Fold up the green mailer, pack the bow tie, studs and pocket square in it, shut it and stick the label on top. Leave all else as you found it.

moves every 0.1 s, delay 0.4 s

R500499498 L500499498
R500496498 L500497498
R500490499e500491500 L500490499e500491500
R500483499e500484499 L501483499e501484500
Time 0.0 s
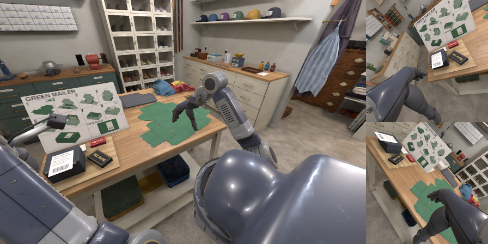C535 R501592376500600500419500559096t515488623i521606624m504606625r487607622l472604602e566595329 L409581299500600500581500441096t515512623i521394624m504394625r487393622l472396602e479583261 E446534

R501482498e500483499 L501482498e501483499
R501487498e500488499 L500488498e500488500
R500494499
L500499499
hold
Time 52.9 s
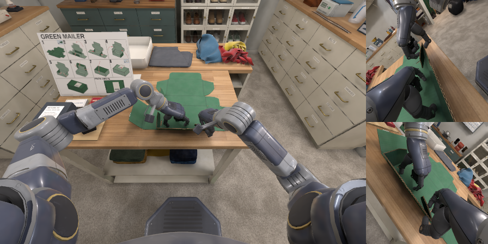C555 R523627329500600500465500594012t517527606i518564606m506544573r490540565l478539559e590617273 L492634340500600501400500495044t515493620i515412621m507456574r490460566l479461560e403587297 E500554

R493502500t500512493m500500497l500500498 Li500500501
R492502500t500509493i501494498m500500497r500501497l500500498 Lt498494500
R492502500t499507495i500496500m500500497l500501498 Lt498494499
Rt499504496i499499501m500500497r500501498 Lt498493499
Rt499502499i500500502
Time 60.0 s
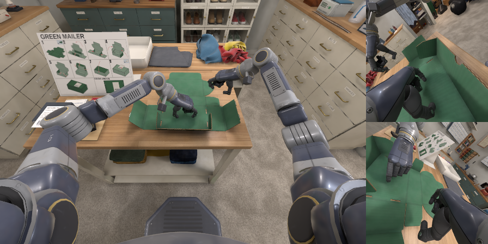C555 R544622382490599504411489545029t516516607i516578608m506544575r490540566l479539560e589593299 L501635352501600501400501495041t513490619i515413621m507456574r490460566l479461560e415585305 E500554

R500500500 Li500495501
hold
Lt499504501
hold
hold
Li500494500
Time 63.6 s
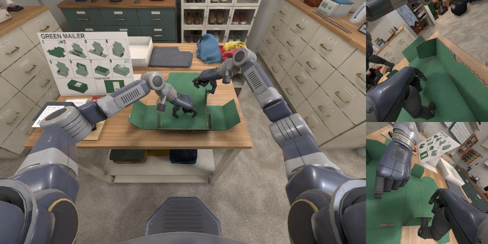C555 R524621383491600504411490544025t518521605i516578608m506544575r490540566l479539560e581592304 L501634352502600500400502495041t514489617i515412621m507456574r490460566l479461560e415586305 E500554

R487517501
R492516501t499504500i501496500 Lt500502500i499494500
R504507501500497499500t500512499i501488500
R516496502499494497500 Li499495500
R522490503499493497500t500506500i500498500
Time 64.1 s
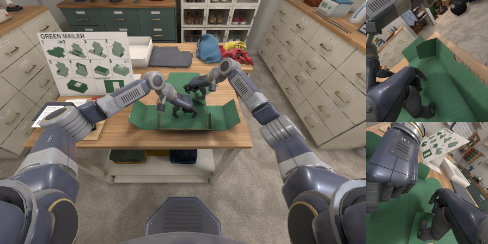C555 R514631383491599504411490544029t518517607i516578608m506544575r490540566l479539560e576595304 L501634352502600501400502495041t514489618i515411621m507456574r490460566l479461560e415585305 E500554

R523490503499493497500t500503499i501497498m500500498r500500498l500500499
R522490503499493497500t501509497i502490495m500500497r500500497l500500497 Li500495500
R522490503499493497500t502518492i504481490m500500497l501500497 Lt500500501
R522490503499492497500t502519491i503482491m500500497r500500497
R521493502498493497500t502514494i503485493m500500497r500500497l501501497 Li499496501
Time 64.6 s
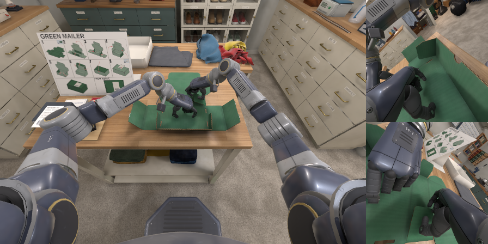C555 R517633384494600503407493537014t517527606i517568608m506544575r490540566l479539560e575593305 L501634352502600500400502495042t514490618i515411621m507456574r490460566l479461560e415586305 E500554

R514497500499496498500t499488505i498507505m500500503r500500502l500500502 Li499497501
Rt498485505i498508505r500500502l500500503 Lt500501500
Rt499483506i498510505m500500506l500500503 Lt501501500i500498501
R500502500t500498503i500498502m499501505r500500502l500500502
Rt500503501m500501503
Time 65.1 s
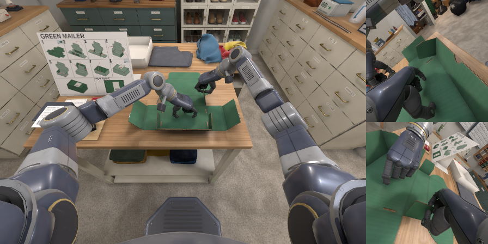C555 R529627385499600500403499524000t519541601i519559603m507543568r490540562l479539556e575585309 L501634352502600500400502495041t514490618i515411621m507456574r490460566l479461560e415585305 E500554

Ri501494499
Rt500504499i500499499
Li500498501
Ri500499499 Lt501499501i499498501
Rt500502500
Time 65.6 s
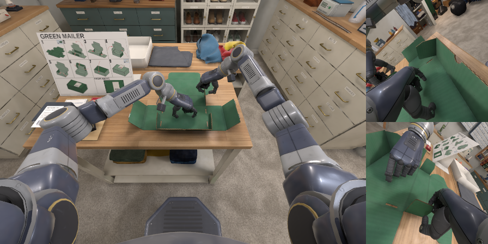C555 R530627385500600500403500523009t518529607i518563609m506543574r490540566l478539560e575584309 L501634352502600500400502495042t514491618i515412621m507456574r490460566l479461560e415585305 E500554

Rt500502500 Li499499500
Rt500503500 Lt501500500
hold
Rt500502500
Li500500501
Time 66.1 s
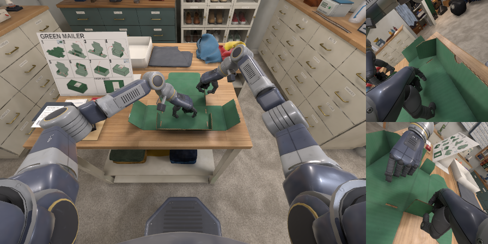C555 R530627385500600500403500524004t517534606i518563609m507544574r490540566l478539560e575584309 L501634352502600500400502495041t514490618i515411621m507456574r490460566l479461560e415585305 E500554

Rt500501500
Rt500501500 Li500501501
Rt500499499i501496498m499500500l500500499
Rt501506495i502490494m500500498r500501498l501501498
Rt502514491i504483490m500500497r500500497l501500497
Rt502518488i504480487m500500497l501501497 Lt501499500i499502501
Rt502514491i503484490m500500497r500500497
Rt503516490i504483489m500500497r500500497l501500498
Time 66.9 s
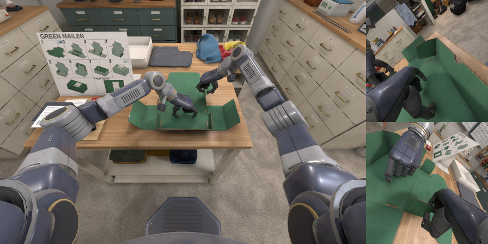C555 R530627385500600500403500523001t518537606i518563609m507544574r490540566l478539560e575584309 L501634352501600501400501495042t515490618i515411621m507456574r490460566l479461560e415585305 E500554

R501500499i504482489m500500497l500500498
R501496494504500499500t503517489i504481488m500500497r500500497l500500498
R501492488508500499500t503518488i504480487m500500497l500500498
R501491484509501500500e525516482 Li500503501
R501491482509501500500t504519486i505479485m500500497r500501497l500501498 Lt502499500
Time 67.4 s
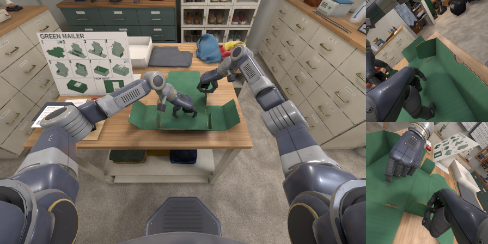C555 R530627385500600500403499523000t518541603i519557606m506543569r490540562l479540556e575584309 L501634352501600501400501495042t514491618i515412621m507456574r490460566l479461560e415585305 E500554

R499492481509500500500
R499494480509500500500t505521485m500501498l500501498
R499496480509500500500 Li499504501
R499498479509500500500t505521484i505480485r500501499l500501499
R499500479509500500500
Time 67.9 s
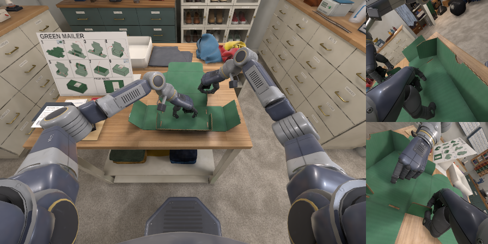C555 R530623381501599512403498523000t517541605i519556608m507544565r490540559l479540554e584591302 L501634352502600500400502496042t515490618i515412621m507456574r490460566l479461560e415585305 E500554

R499502480509500500500 Li498505501
R499505480509500500500m500501500r499502499
R499507480509500500500e506519474
R499510481509500500500e504519473 Lt502499500
R499512483509500500500
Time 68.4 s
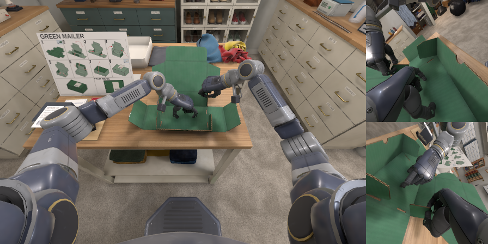C555 R530621372501595530403494522000t516542606i519555608m507544563r490541556l478541551e591601291 L502634352502600500400502496041t515490618i516412621m507456574r490460566l479461560e415585305 E500554

R499514484509500499500
R499514486508500499500 Li499505501
R499510492504500500500
hold
Li499506501
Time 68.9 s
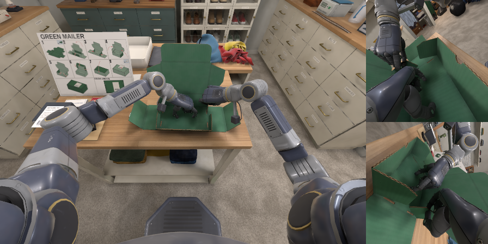C555 R529623363501588547403490521000t516542606i519556608m507545563r489543556l478542551e594612277 L502635352502600500400502496041t515490618i515412621m507456574r490460566l479460560e415586305 E500554

hold
L497508499
L497490497
L496469495e494481504
L496452492t499503502i501500500e491474504
L492450489500500500500t499504502i501496499e489476501
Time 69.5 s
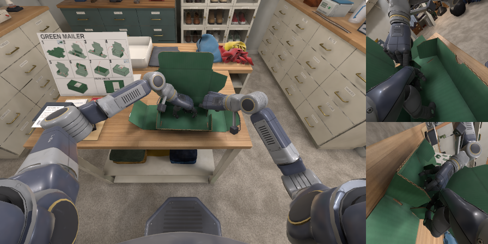C555 R529626359501583556403488520000t516542605i519556608m507545563r489543556l478542551e592617269 L502635352502600500400502496041t515490618i515412621m507456574r490460566l479461560e415586306 E500554

L482456486497500496500e482487493
L470465484494501492500t499502501i500497499e474499484
L459480485492501489500e470513475
Rt507520485 L453495487491501487500i500499500e472524469
L451507488490501486500e477528467
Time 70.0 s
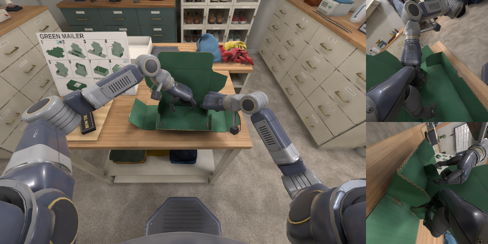C555 R529626358501583556403488520000t516542605i519556608m507545563r489543556l478542551e592617268 L498615347501600500400501495042t516492620i515415622m507456574r490460566l479461560e411577305 E500554

L454513490491501487500e483526470
L472509494494501493500e492516483
L491503498498500498500e499505496
hold
hold
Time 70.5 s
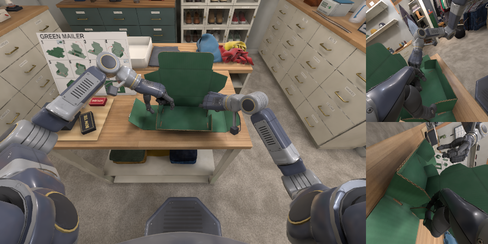C555 R529626358501583556403488520000t516542605i519556608m507545563r489543556l478542551e592617268 L475609340524596484403523495044t515494620i515413621m507456574r490460566l479460560e396584291 E500554

hold
hold
L500501499
hold
hold
L501500499
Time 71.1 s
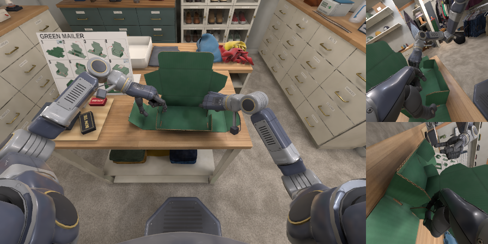C555 R529626358501583556403488520000t516542605i519556608m507545563r489543556l478542551e592617269 L471611339528594481404527494044t515494620i515413621m507456574r490460566l479460560e393588286 E500554

Rt508521484i505480485
hold
Lt505498501i500497500m500500501
Lt530484501i502485499m499501515r500501505l500501501
Lt551462491i505467493m497471546r499493532l499500516
Lt553440474i507456484m497419545r494453553l492480539
Lt529429460i509460478m499397516r493408535l483437538
Lt492434460i508476482m501420487r494407504l480422513
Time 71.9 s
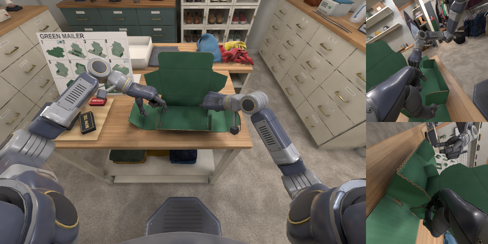C555 R529626358501583556403488520000t516542605i519556608m507545563r489543556l478542551e592617269 L471611338528594481404527494044t515493620i515412621m507456574r490460566l479461560e393588286 E500554

Lt479457474m501464481l484438490
Lt481480489i502496496m500489491r500479486l495471483
Lt491495499m500493494r500492493l501490492
L500512500t497499500m500495495r500495496l502495495
L499533502i500500499r499496496
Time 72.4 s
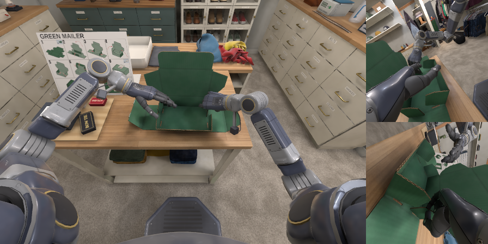C555 R529626358501583556403488520000t516542605i519556608m507545563r489543556l478542551e592617269 L471611338528594481404527494045t578427592i523363604m504371621r484398621l468425605e393588286 E500554

L499543503i500501500e507517496
L499541503l500501501e507514497
L499532505r500499499l500501501e508510501
L500520508l500498497
L501513510
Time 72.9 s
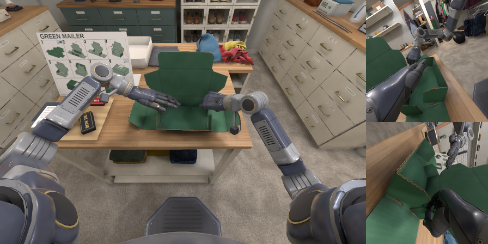C555 R529626358501583556403488520000t516542605i519556608m507545563r489543556l478542551e592617269 L471618339528594481404527494030t555396574i527356597m504347603r483357599l460378587e395592285 E500554

L502511512l499496495
L503513512
L504515510t499501503
L505517506
L505519503t502502504
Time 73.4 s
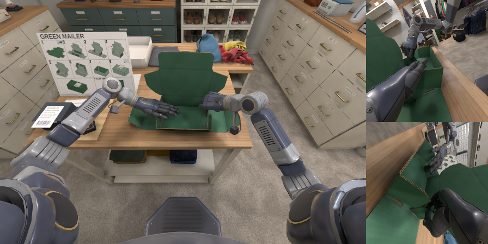C555 R529626358501583556403488520000t516542605i519556608m507545563r489543556l478542551e592617269 L470633343529594481404528494029t556396573i527357597m504347602r482355597l461380589e398597286 E500554

L505519500t502503504l499497496
L505518497t502503504
L504517496t503503504l499497495
Lt503503503l500497495
Lt505504503l500498495
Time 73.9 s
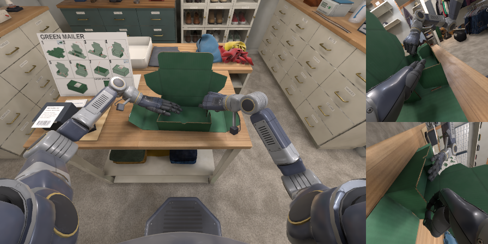C555 R529626358501583556403488520000t516542605i519556608m507545563r489543556l478542551e592617269 L473636350529594482404529494027t552394573i527357597m504347602r482355597l461379588e403597291 E500554

Rt509521484 L501517495l500498495
Lt509505502l500501499
Rt507516490i503485491 Lt511505502l500498496
R499504499t502505498i501495498 Ll500499499
R499503498t500499500i500501500 Lt510505502
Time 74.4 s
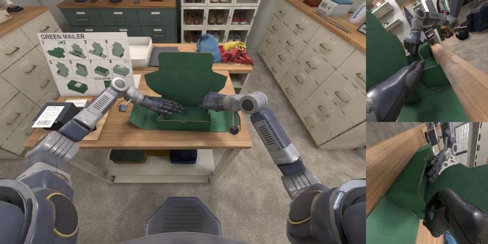C555 R529626359501583556403488520000t516542605i519556608m507545563r489543556l478542551e592617269 L475637351530594485405529493027t548394574i527357597m504347602r482355597l460377586e403598291 E500554

R499499497t499497500i499502500 Lt510506502l500500501
R500491495t499496500i499504500 Lt510506502
R504475493496499503500t500495500i500505500 Lt510506503l500501502
R509465491492498506500t500486500i498512499m500499505r500499502l500500503 Lt510506503
R517470490488498508500t500483501i498514499m500499506r500498506l501498505 Lt510506504
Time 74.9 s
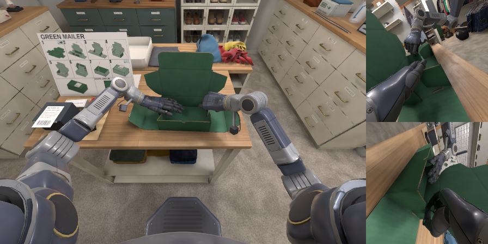C555 R529626358501583555403488520000t516542606i519556608m507545563r489543556l478542551e592617269 L475636351530594484405529493028t553395574i527357597m504347602r482355597l460376582e403598291 E500554

R526479491485498509500t500486501m500500506r500498504l501497505 Lt507505504l500501501
R532486493485497510500t500492501m500500506r500498507l501498505 Lt504505504l500499499
R534490493485497511500m500499505l500500503 Lt505505504
R534491493484497511500m500499504r500500505l500500503e513488500 Lt505505505
R535490493485497510500r500500502 Lt506505504l499500500
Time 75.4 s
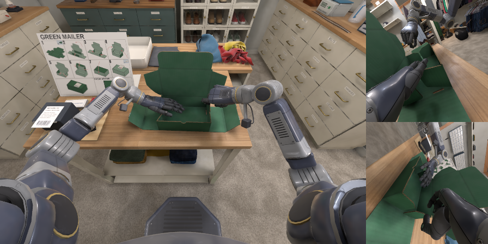C555 R533614353493589545403483519013t516528606i517568608m507544567r490542558l478541553e596612273 L475636351529594484404528493030t559397573i527357597m504347602r482355597l460377584e403597292 E500554

R537490493488498508500l501500501 Ll500501501
R534491493491498506500m500500501
R519495495494499503500 L497517494497502501500l500501502
Lt506504502l500501502
R499500501
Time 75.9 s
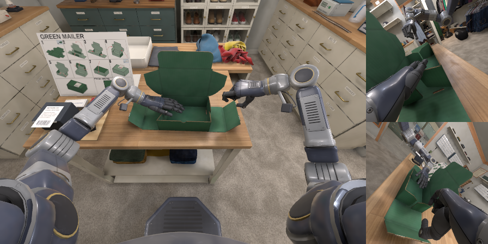C555 R552608348472594517407469521023t516521607i516573607m507544574r490540565l478539559e603605273 L475636351529594484404528493030t556397575i527357597m504347602r482355597l460376583e403597292 E500554

R498500501 Lt506504502
hold
Rt501499502i500502504m500500502
Rt501492511i501511514m499503518
Rt503481516i503523517m498519539
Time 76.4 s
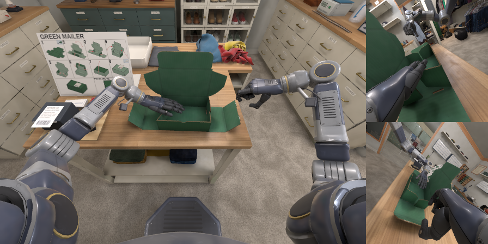C555 R561605345466594508409465523023t516520607i516573607m506544574r490540566l479539559e605603273 L475636350529594483404528494030t555396575i527357597m504347602r482355597l460377585e403597292 E500554

Rt499472514i504526512m499551547
Rt499476506i505517504m501555533
Ri505507500
Rt498494498i504504499m501522500 Lt507504502
Rt499497499 Ll501500500
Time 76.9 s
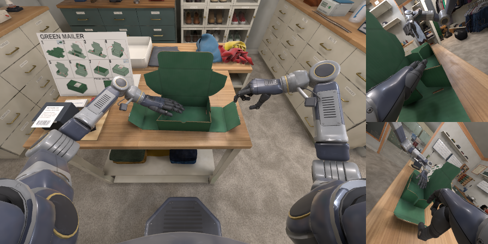C555 R561605346467594508409466523048t518508620i518591624m505551603r490540566l479539559e605603273 L475636350529594483404528494030t555396575i527357597m504347602r482355597l460378586e403597292 E500554

Lt506504502
Ri500501500m500502500
Ll500499499
R499502499t500515501i500487501m500490500 L497517495
R500507498t500518502i500485501m500487500 Lt505504503
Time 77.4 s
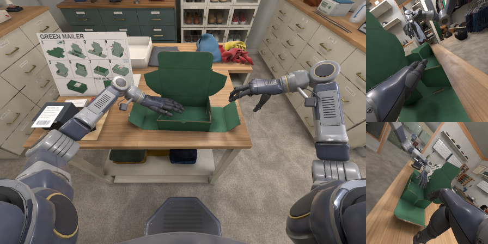C555 R561605346467594508409466523096t515488623i524605624m506605625r490540566l479539559e605603273 L475636350529594483404528494030t556396574i527357597m504347602r482355597l460378586e403597292 E500554

R501511498t500516501i500487500m500488500
R501512498t500513500i500489500m500488500
R500511498t500512500i500487500m500488500 Lt504504503l499500500
R499511499t500512500i500487500m500488500e500503495
R498512500t500510500i500488500m500488500 Lt504503503
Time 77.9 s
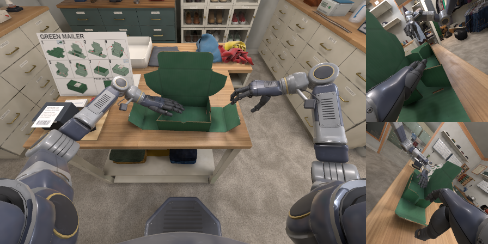C555 R562607345467594508409466523083t515499624i524595626m506599625r490540566l479539559e605603272 L475636350529594483404528494029t555396574i527357597m504347602r482355597l461377585e403597292 E500554

R497512500t500503500i500495500m500489500 Lt506504503l500501500
R497511500t500502500i500496500m500495500
R497511500t500502500m500496500 Lt507505503
R496510500t500503500i500497500m500499500 Lt507504503l500501501
R496509500t500502500i500499500 Lt508505503l500501501
